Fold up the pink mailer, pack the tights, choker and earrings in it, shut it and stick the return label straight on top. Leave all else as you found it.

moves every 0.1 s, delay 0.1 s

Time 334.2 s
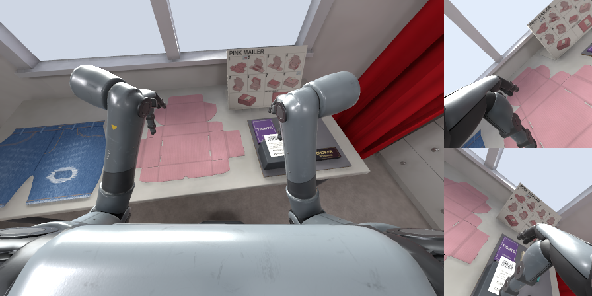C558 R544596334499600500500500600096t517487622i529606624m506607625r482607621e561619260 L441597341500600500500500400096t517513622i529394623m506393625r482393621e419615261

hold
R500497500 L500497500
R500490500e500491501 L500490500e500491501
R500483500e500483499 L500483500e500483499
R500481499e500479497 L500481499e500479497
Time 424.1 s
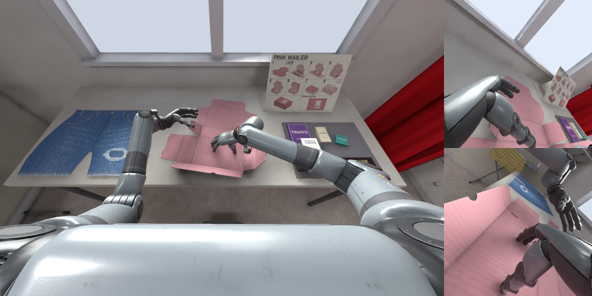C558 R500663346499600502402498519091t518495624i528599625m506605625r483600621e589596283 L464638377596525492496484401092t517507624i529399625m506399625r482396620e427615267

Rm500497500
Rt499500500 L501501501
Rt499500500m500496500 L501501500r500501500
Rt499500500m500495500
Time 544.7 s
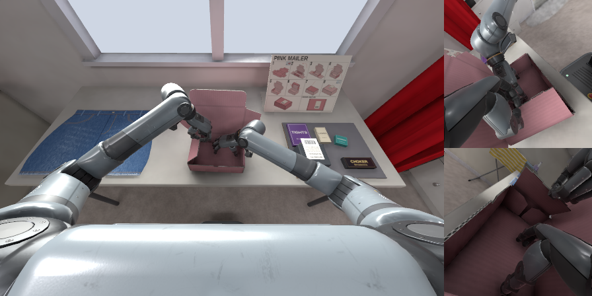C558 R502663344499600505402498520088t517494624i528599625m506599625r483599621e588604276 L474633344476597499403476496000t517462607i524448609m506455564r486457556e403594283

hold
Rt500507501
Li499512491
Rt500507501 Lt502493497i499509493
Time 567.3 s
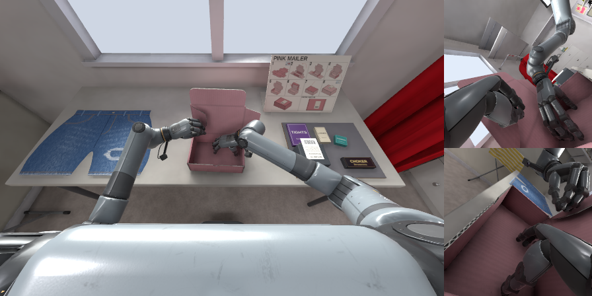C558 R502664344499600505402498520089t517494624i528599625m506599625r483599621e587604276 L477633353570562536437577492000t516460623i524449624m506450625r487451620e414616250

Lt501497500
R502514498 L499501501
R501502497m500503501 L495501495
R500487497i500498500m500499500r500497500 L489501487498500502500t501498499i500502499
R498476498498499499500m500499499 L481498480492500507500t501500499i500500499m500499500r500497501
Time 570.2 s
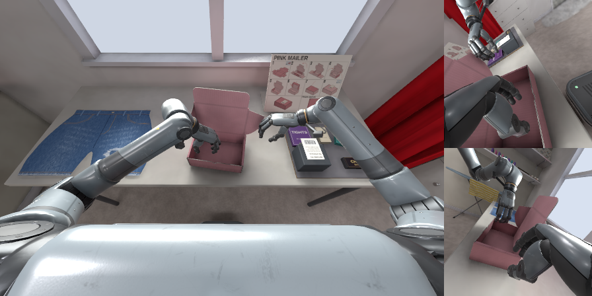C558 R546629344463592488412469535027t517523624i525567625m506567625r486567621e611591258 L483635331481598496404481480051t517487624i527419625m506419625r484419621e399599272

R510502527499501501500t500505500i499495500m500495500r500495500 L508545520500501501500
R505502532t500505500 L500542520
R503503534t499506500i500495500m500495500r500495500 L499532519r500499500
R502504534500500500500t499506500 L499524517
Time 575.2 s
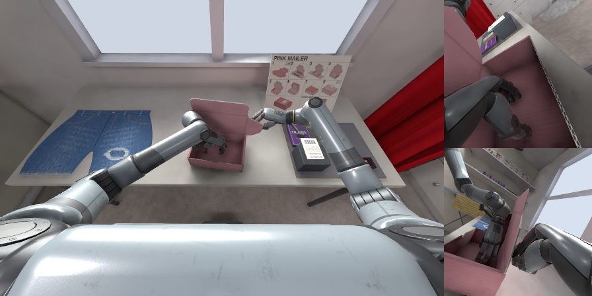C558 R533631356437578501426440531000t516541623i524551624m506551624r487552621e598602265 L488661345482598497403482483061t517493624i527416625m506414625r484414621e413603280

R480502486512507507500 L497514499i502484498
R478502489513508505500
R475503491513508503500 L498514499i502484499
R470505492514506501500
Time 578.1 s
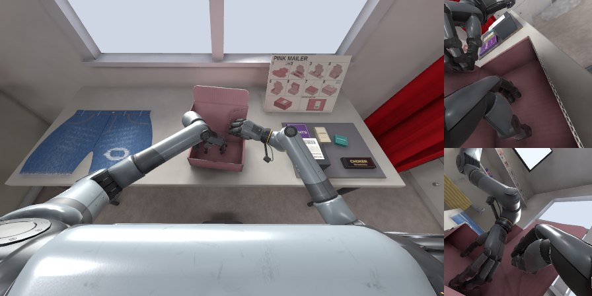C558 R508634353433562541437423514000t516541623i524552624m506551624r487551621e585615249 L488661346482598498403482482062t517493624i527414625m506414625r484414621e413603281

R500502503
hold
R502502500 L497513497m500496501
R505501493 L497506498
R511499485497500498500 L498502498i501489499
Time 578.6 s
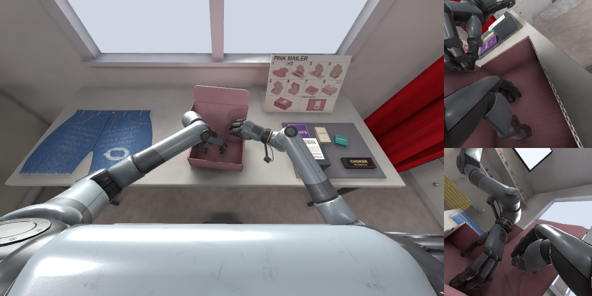C558 R509634352433562541437423514000t516541623i524552624m506551624r487551621e585615249 L488661345482598497403481482064t517493624i527413625m506413625r484414621e413603280

R517497479491500493500t500500499i500501500m500502501r500502500 L499502498m500499500
R520494477486500488500t500496500i500505500m500505501r500504500 Li500498499
R518491480483502485500t500493500i501508500m500508500r500503499 Li500502500
R514490485482505484500t500495501i500505500m500505500r500505500 Li500504500m500501500
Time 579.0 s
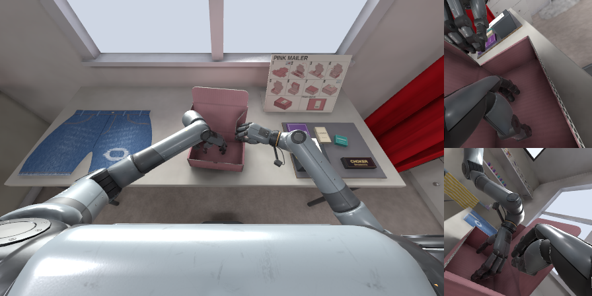C558 R517632343443576531428435525000t516539623i524555624m506554625r487553621e595610243 L487660344479598496404479482069t517493624i528404624m506412625r484414621e412603280

R506487489483511485500t500495500i500505500m500506500r499508500 Li499506500
R499484493485516486500t500496500i500504500m500505500r499508501e505495501 Li499507500
R495481495488519487500t501496500i500504500m500505500e490509502 Li499508500
R494479497490521488500t501496500i500504500m500504500r500504500 L499500499i499505501
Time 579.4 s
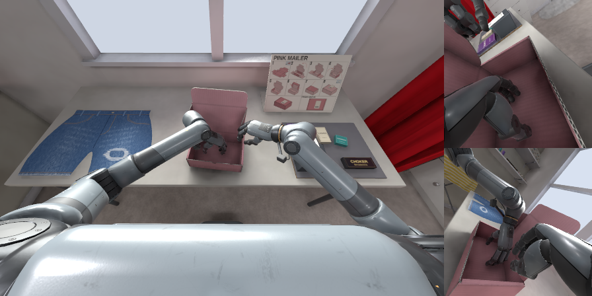C558 R520627337467592519423462552012t516532623i525561624m506561624r486561621e604602243 L487661344479598496404478482065t517493624i528410624m506414625r484414621e413603280

R493477499491522488500t500497500i500503500m500503500r500505500 L500494499499499501500m500499500
R492475500493524490500t500496500i500504500m500504500r499506500 L500490498499495501500t500503500i500498501m500497500r500497500
R490470500496525493500 L501493497500489502500
R488466500499526496500t500496500i500504500m500504500r500505500 L500497495500484503500t500505500i500496500m500496500r500495500
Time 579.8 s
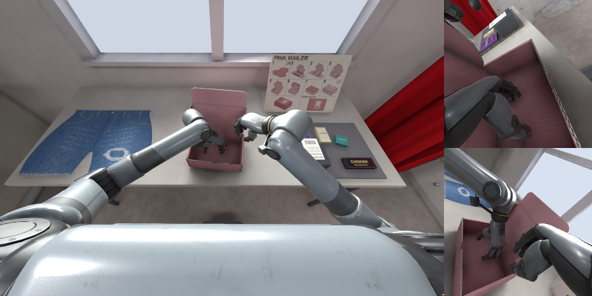C558 R517616336488598515442480579021t517528623i525566624m506566624r486567621e596608249 L487658343478597494405477477066t517494624i527412625m506412625r484412621e412602280

R487463500502526499500i500503500r500503500 L499499495500483502500i500497500
R487464501504525501500t500496500i500504500m500503500 L497500497501484500500t500505500i500496500m500496500r500496500
R488469501504521502500 L495503498503486497500i500496500m500496500r500496500
R491477501502515501500 L492506500504488494500t500504500i500496500m500495500r500496500
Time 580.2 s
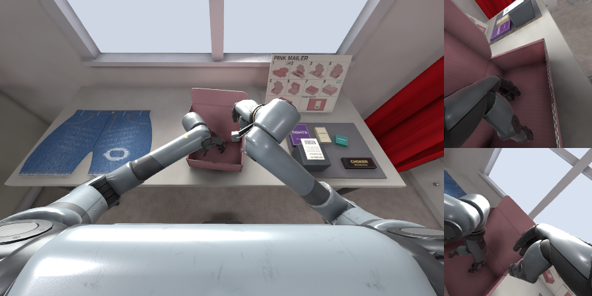C558 R512600337495597522475478594029t517524623i526570624m506570624r485571621e583613262 L487657342479597490414477454076t516500624i528408625m506407625r483407621e412605276

R495488500501507500500 L489508500505490492500t500504500i500496500m500496500r500496500
R499498500 L489508501506492491500t500505500i500495500m500496500r500496500
R501501500500500500500 L491507501506494492500r500497500
L494505501505496495500r500498500
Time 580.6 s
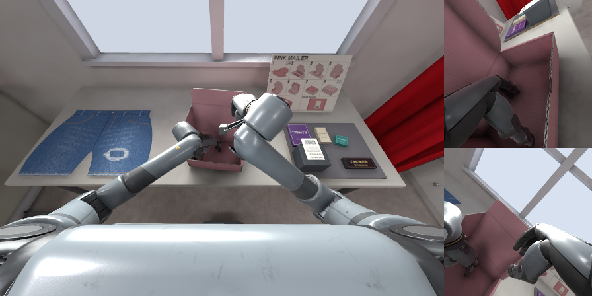C558 R511596337497597524485476596031t517523623i526571624m506570624r485571621e577613268 L483661342492600495420491441087t516505624i528401625m506402625r483402621e408608266

L496503501503498498500
hold
L500500500
hold
hold
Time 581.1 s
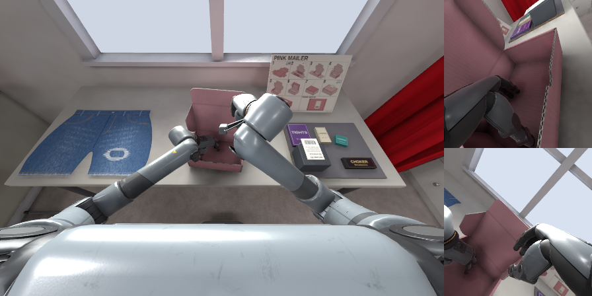C558 R511596337497597523485476596031t517523623i526571624m506570624r485571621e577613268 L482662342496600499421496439089t516506624i528401625m506401625r483401621e406609261

hold
R500499499
R500498498
hold
hold
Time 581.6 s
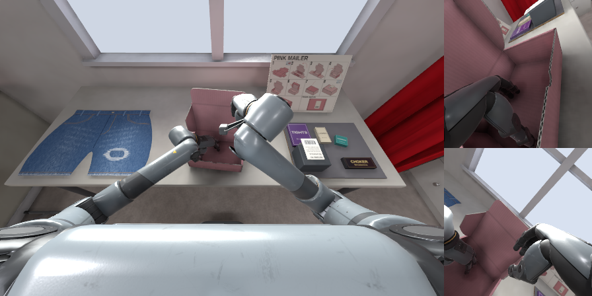C558 R511595336497597524485476596031t517523623i526571624m506570624r485571621e577613268 L482662342496600499421496439089t516506624i528401625m506401625r483401621e406609261

R500500499
L500504500
L500509500
L500513499499500500500m500499500
L499516498
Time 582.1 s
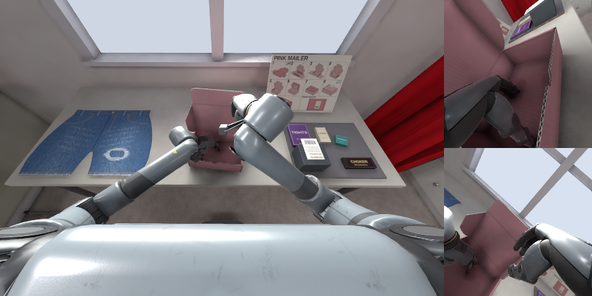C558 R511595336497597524485476596031t517523623i526571624m506570624r485571621e577613268 L482662343496600500421497439088t516506624i528401625m506402624r483401621e407609261

L498516498m500497501
Lm500496502
L498515498i500500499
R500501503 Lt501499500m500495502
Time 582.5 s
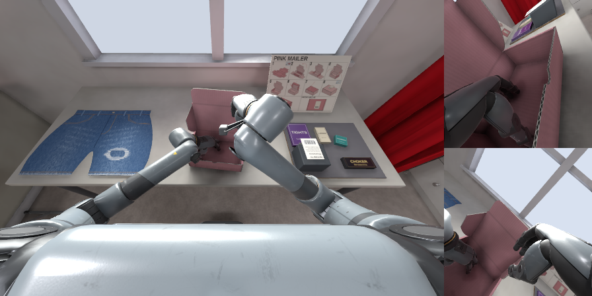C558 R511595336497597524485476596031t517523623i526571624m506570624r485571621e577613269 L483663344499600502421500439088t516506624i528401625m506403623r483401621e407610261

hold
Lm500493503
hold
R496495511502502500500 L498516498m500492503
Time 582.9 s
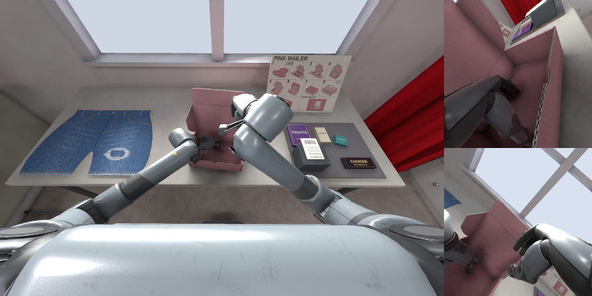C558 R511595336497597524485476596031t517523623i526571624m506570624r485571621e577613269 L483663344499600502421501439087t517506623i528401624m506404624r483401621e407610261

R488486524504505501500
R481478535506508501500 Lm500490502
R477472543508510501500
R480477546507508501500 Lm500489502
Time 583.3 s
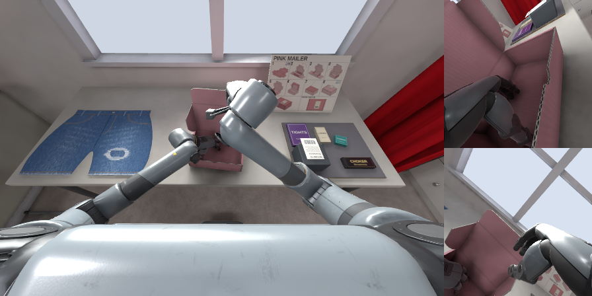C558 R505587347498595531494469595031t517523623i526571624m506570624r485571621e570610278 L483663344499600503421501439087t517506624i528401624m506404624r483401621e407610261

R489490546505505501500 Lm500488501
R498506538503503501500 L498517498
R502519524 Lm500488501
R502525512e510505493 Lm500487501
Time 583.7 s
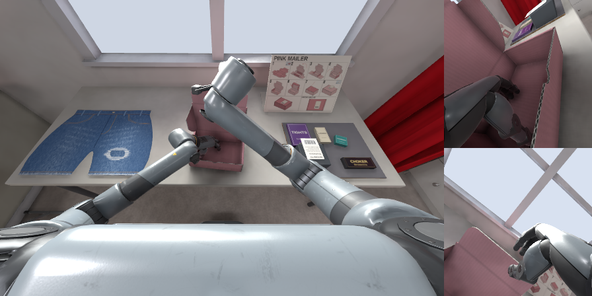C558 R500584363500593537501463593031t517523623i526571624m506570624r485571621e563604288 L483663344499600503421501439087t517505624i528401624m506403624r483401621e407610261

R501523505 Lt500501500
R501516502 Lm500486501
R501508502500500500500
Lm500485501
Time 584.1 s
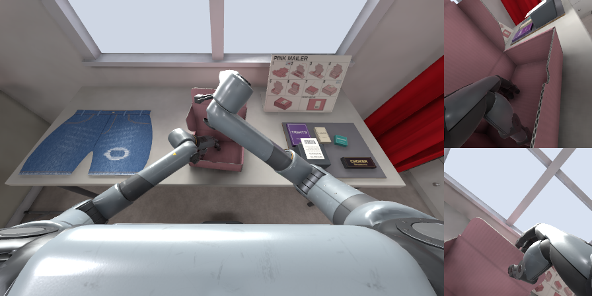C558 R500592364500593538501462593031t517523623i526571624m506570624r485571621e566606286 L482663344499600503421501439087t517506624i528401624m506403624r483401621e406610261

hold
Lm500485500
R501503504 Lm500484500
Rt500503500i500498500m500497500r500496500
Rt500505500i500496500m500496500r500495500
Rm500496500r500495500 Lm500483500
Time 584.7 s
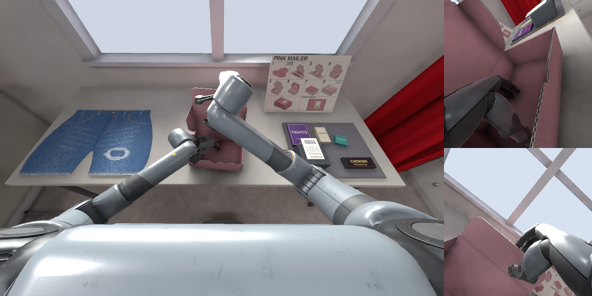C558 R500592364500593538501462593029t517524623i526570624m506569624r485569621e566606285 L482663344499600503421501439088t517506624i528401624m506402625r483401621e406610261

Rt500504500i500496500m500496500r500495500 Lm500483499
Rt500503500i500496500m500496500r500495500
Rt500503500i500496500m500496500r500495500 Lt500499500m500483499
Rt500503500i500496500m500496500r500495500 Lm500482499
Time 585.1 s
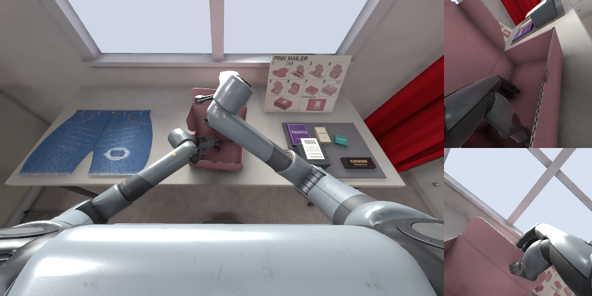C558 R500592364500593538501462593019t517529623i525565624m506564624r486563621e566606285 L482663344499600503421501439088t517506624i528401624m506402625r483401621e406610261

R501502504t500503500i500496500m500495500r500494500
Rt500503500i500496500m500495500r500494500
Rt500504500i500496500m500495500r501494500
Ri500495500m500495500r500495500
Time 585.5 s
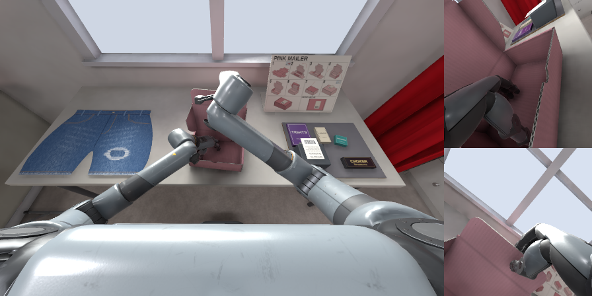C558 R500592364500593538501462593010t517533623i525560625m506558624r487556621e566606285 L482663344499600503421501439088t517505624i528401624m506402625r483401621e406610261

Rt500504500i500495500m500495500
Rt500504500i500495500m500495500 Lm500482499
Rt500504500i500495500
Rt500504499i500498499m500499499r500497499 Lt500501500m500481498
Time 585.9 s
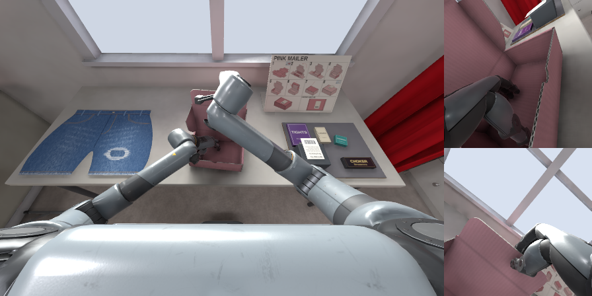C558 R500592364500592538501462592001t517536624i524555625m506553625r487552622e566606285 L482663344499600503421501439088t517505624i528401624m506401625r483401621e406610261

Rt501512496i500494497m500498498
Rt502520492i499490495m500496497r500497498
Rm500495497r500497498 Lm500490499
R501502503501500500500t502519492i499489495m500493497 Lt500495501i500502501m500504501
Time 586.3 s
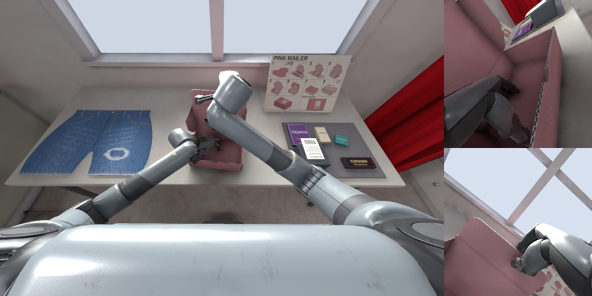C558 R500592364500593538501462593000t517538623i524554624m506553624r487552621e566606285 L482663344499600502421501439096t517507623i528402624m506385623r483401621e406610261

R501504503506500500500i499489496 Lt500488502i500505502m500513502
R501506503511500500500r500497499 Lt500482502i499509502m500514502
R502509502515500500500 Lt500480503i499510502m500512502
R502513502517500499500 L498517497t501481502i499510502m500511502
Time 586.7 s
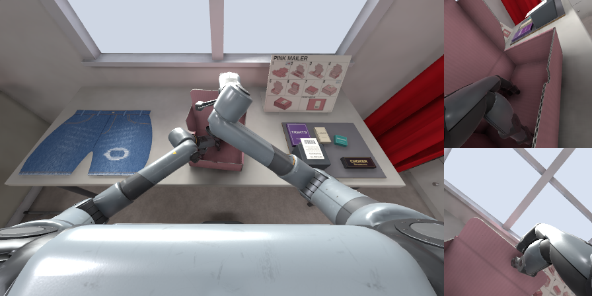C558 R500592365500587549501451587000t517539623i524554625m506552624r487552621e568608283 L483663344499600501421500439088t516502624i528403625m506392624r483401621e407610261

R501518501518500499500
R501523499518500500500e520505480 Lt501485501i499510501
R501530498517500500500e519504480
R501535497516500499500e516504481
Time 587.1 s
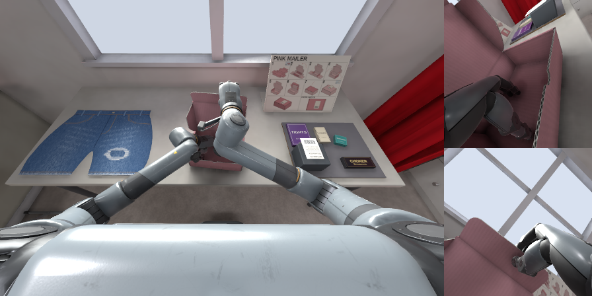C558 R500595364500570572501428570000t517541621i524556625m506554625r487553622e576610276 L483663345498600501421499438079t516495626i528405626m506395624r483401621e407610262

R501537497514500499500e512503484 L497519498
R501531496511500500500t502512496i499491497m500494498r500497499e508502488 Lt501493500i500505501m500505501
R501522496t500505498i500498499m500498499r500499500 L496518497t501497500i500503501m500504501
R501516497497500500500t500502499i500501500m500499500r500501500 Lt501500500i500501500m500503500
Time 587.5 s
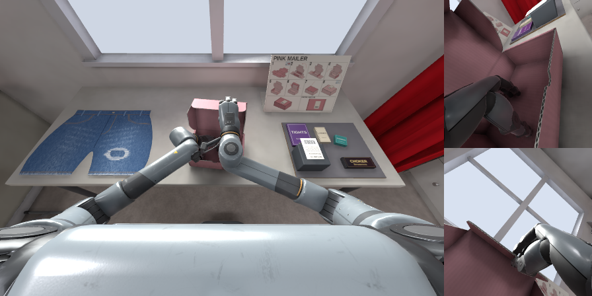C558 R500605360500553585500415553001t517538623i524555625m506555625r487553621e581611269 L483663344498600501421499438073t517491626i528408626m506397625r483401621e407610262

R501513498493500500500t500502499i500502500m500500499r500502500 Lt500503500i500500499
R501512499493500501500t500504498i500499499m500498499r500500499 Lt500505500i500499500m500502501
R501511500492501501500t500503499i500499500m500497499r500500499 Lt500507499i500498500
R501511500492501500500t500501498i500501499m500498499r500501499 L496518497t500508499i500497500m500501501
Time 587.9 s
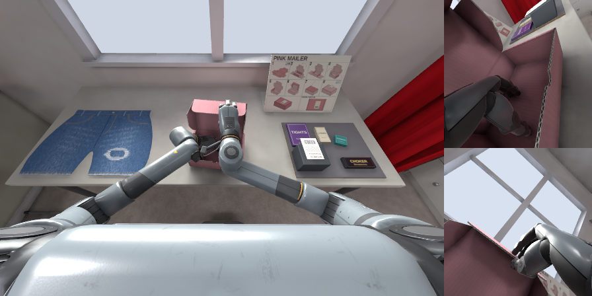C558 R500607358500558582500418558009t517535623i525560626m506561626r487557622e581612267 L483663344498600500421499439074t517492626i528407626m506397624r483401621e407610262

R501513501491500500500t500494499i501509499m500506499r499510499
R501514502491500501500t501498499i500503498m500500497r499506499 Lt500504500i500498500
R501512503491500501500t501492500i501506498m500502497r499509499
R501511503491501500500t500493501i500503500m500500497r500504500 Lt500499500i500499500m500503501
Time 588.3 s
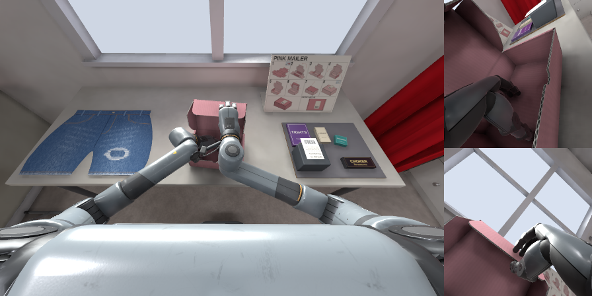C558 R500610356500566575500425566020t517530622i525565624m506569626r486564621e580613265 L483663344499600501421500439080t517498625i528407626m506396624r483401621e407610262

R501511503490501500500t500488501i501507501m500504498r499507500 Lt500495500i500502500m500504500
R502512505489500501500t500494501i500504501 Lt501491500i500504500m500506500
R502515509487500501500t500495500i501506500m500504499r499506500 Lm500506501
R502517512486500500500t500499500i500504500m500503500 Lt501493501i500503501m500504501
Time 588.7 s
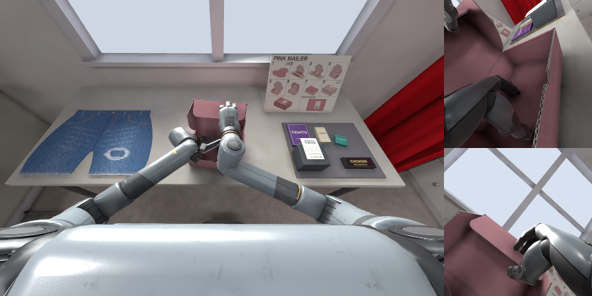C558 R500614357500575566500434575037t517520624i526573625m506574623r485572621e579614265 L483663344499600501421500439079t516497625i528406626m506398624r483401621e407610262

R502516514488500500500t500499500m500502501 Lt500498500i500501500m500502501
R502514513490501500500m500500501e496498509 Lt500501500i500499500
R501510509m500498501 Lt500503500i500498500m500501501
R501505506i500498500 Lt500504500i500497500m500500501
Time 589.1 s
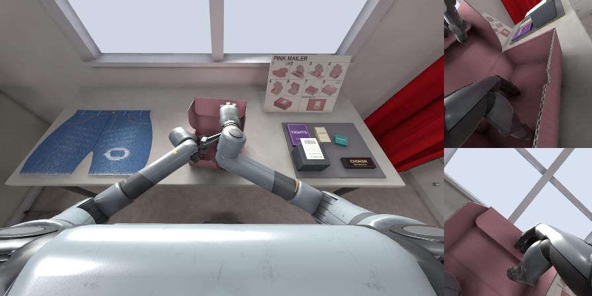C558 R501619360500584554501446584041t517519623i526577625m506576624r485575621e576614268 L483663344499600501421500439078t517497625i528406626m506398624r483401621e407610262

Ri500498499 Lt500505499
Ri500498499 Lt500502499i500498499
Ri500498500 Lt500497500i500500499m500502501
Ri500500501 Lt500495501i500501500
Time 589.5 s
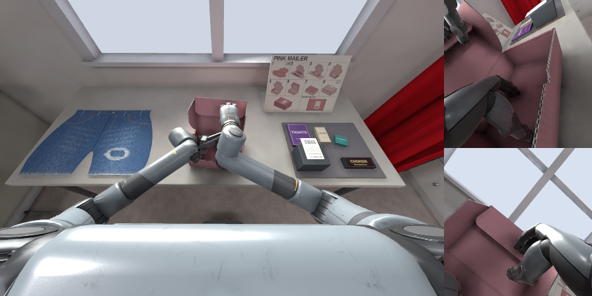C558 R501619360500585553501447585039t517519624i526574624m506574624r485575621e576613268 L483663344499600501421500439081t516499625i528406626m506398624r483401621e407610262

Rm500501501 Lt500498500i500500501
Lt501500500i500498500m500501501
R500502502 L497516498t500503499
R499498495500500500500 L498510498i500497499
